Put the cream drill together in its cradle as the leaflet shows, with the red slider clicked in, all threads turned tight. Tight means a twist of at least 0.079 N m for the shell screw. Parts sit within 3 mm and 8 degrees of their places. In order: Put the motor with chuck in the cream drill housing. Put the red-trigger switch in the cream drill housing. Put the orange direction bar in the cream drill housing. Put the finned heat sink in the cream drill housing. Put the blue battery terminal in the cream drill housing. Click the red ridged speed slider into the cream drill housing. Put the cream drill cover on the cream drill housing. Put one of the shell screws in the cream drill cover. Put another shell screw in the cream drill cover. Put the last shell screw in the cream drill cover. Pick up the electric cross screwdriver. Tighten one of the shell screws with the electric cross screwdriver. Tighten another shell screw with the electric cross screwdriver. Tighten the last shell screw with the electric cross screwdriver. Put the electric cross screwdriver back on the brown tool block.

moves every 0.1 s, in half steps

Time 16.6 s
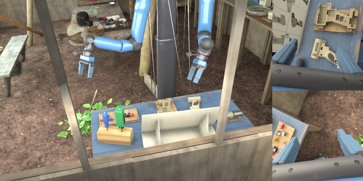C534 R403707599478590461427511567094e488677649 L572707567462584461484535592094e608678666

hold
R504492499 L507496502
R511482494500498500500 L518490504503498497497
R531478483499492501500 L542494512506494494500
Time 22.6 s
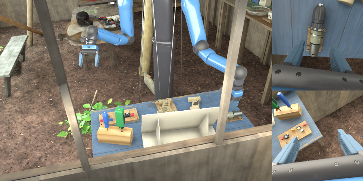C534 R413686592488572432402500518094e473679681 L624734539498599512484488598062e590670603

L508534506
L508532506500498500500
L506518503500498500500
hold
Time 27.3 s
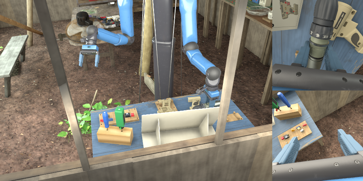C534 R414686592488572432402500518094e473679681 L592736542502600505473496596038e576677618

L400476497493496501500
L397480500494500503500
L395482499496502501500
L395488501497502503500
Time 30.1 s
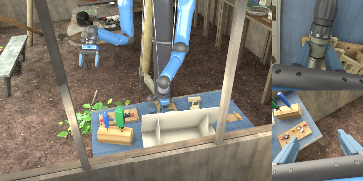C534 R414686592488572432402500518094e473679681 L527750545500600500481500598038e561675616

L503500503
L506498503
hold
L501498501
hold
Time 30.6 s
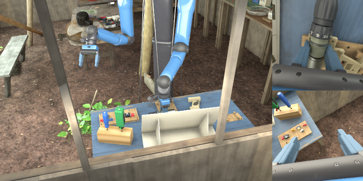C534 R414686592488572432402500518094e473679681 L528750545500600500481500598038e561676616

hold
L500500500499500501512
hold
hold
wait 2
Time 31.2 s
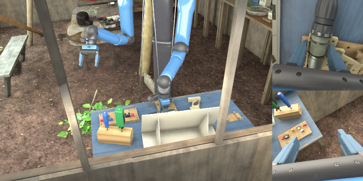C534 R414686592488572432402500518094e473679681 L528750545499600500481500598050e561676616

hold
L500494500
L500480500
L497464500500506500500
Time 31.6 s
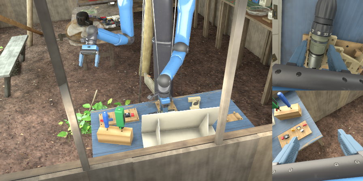C534 R414686592488572432402500518094e473679681 L528748545499600500481500598050e561676617

L494454500500518500500
L490456498500536500503
L486464497500554500500
L483470497500564500505
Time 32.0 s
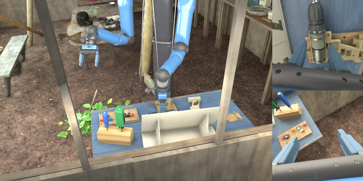C534 R414686592488572432402500518094e473679681 L526739545499600500507500600051e561676617

L484476498500566500500
L484480498500566500500
L486482500500566500500
L487484501499566499503
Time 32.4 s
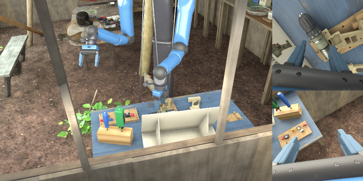C534 R414686592488572432402500518094e473679681 L522734544499600500560500580058e559675615

L487486504500566500500
L487486504500566500500
L487488501500566500500
L489490503500568500504
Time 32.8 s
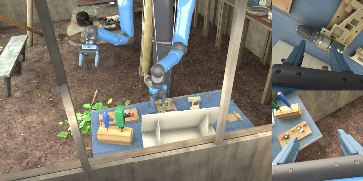C534 R414686592488572432402500518094e473679681 L519731545499600500591500541062e558675615

L489492503500568500500
L490492504500566500500
L490492504500566500500
L490492504500566500503
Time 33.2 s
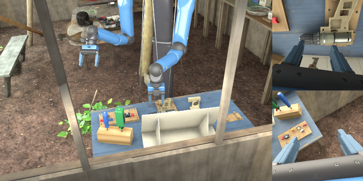C534 R414686592488572432402500518094e473679681 L517730546500600501600500497062e557675614

L490494504500566500500
L490496504500566500500
L490496504500566500500
L491494506500566500503
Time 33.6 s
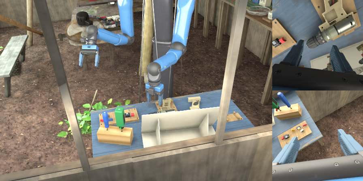C534 R414686592488572432402500518094e473679681 L515729546500600501586500449065e556674614

L491494506500566500500
L491496506500566500500
L490498504500568500500
L490496504500568500500
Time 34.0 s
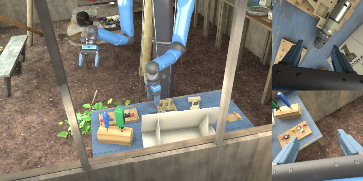C534 R414686592488572432402500518094e473679681 L512728548500600501544501410068e556674614

L490496504500566500500
L490496504499566501500
L491496506499566501500
L491496506500566500500
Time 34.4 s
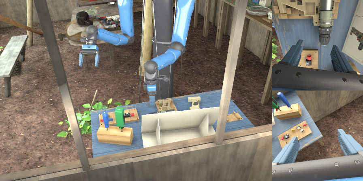C534 R414686592488572432402500518094e473679681 L510727549500600500495500400068e555674615

L491496506500566500500
L490494504500566500500
L490494504500566500500
L490494501500568500500
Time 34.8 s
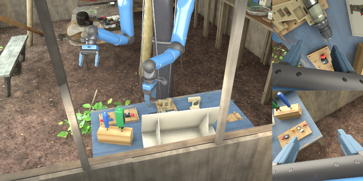C534 R414686592488572432402500518094e473679681 L508726550500600500447501416068e554674614

L490494501500566500500
L490494504500566500500
L490494504500566500500
L489492503500564500500
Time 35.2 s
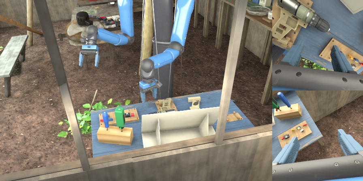C534 R414686592488572432402500518094e473679681 L506724550501600500412501452068e553674614

L487494501499562501500
L490498501499550501500
L494502500500532500500
L497504500500518500500
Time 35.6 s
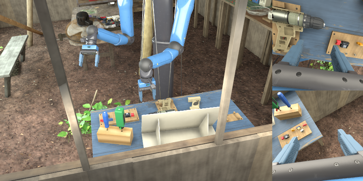C534 R414686592488572432402500518094e473679681 L504724550500600500401500483068e552673614

hold
hold
hold
B501496500
B505485501
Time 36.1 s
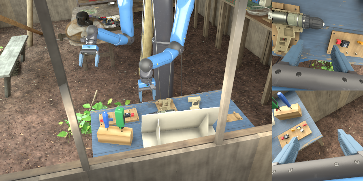C534 R413686592488572432402500518094e473679681 L504725550500600500401500484068e552673614

B509470503
B513457504
B515451504
B515452504
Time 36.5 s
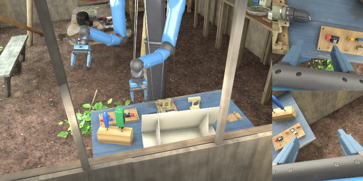C534 R397685593488572432401500517094e455679682 L488725551500600500401500483068e535673615

B513459504
B509471503
B504488501
hold
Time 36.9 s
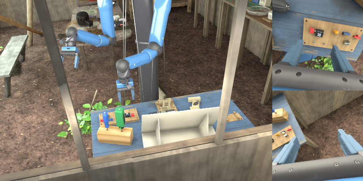C534 R381687593490572432401501516094e441679682 L472725552501600500402501483068e521673616

hold
hold
hold
hold
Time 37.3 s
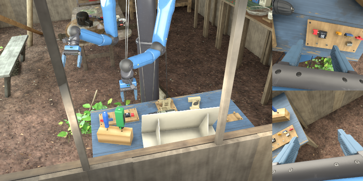C534 R385685592489572432401500516094e442679682 L476725552500600500402500482068e522673616

hold
hold
hold
hold
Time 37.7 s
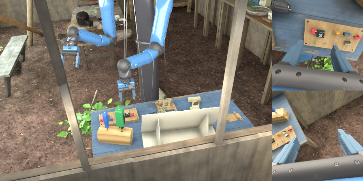C534 R383686593489572432401500516094e442679682 L474725552500600500402500483068e522673616

L503508500
L499520501
L497540503
L500560503
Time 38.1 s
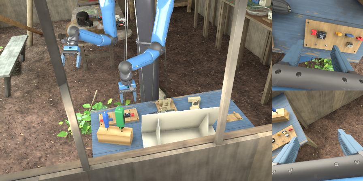C534 R384686593489572432401500516094e442679682 L475729552500600500402500483068e522673617

L503568503
L504564501
L503548500
L500528500
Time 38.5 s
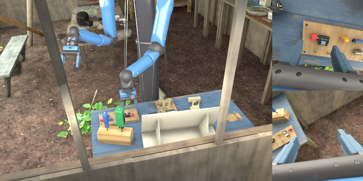C534 R384686593489572432401500516094e442679682 L475743553500600500402500483068e522673617

L499512501
hold
hold
hold
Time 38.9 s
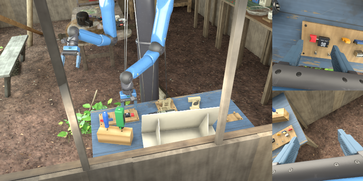C534 R384686593489572432401500516094e442679682 L475745553500600500402500483068e522673617

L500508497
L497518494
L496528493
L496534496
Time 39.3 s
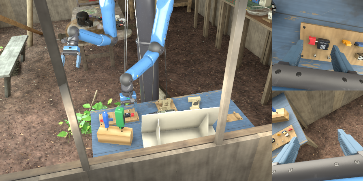C534 R384686593489572432401500516094e442679682 L475747552500600500402500483068e521673615

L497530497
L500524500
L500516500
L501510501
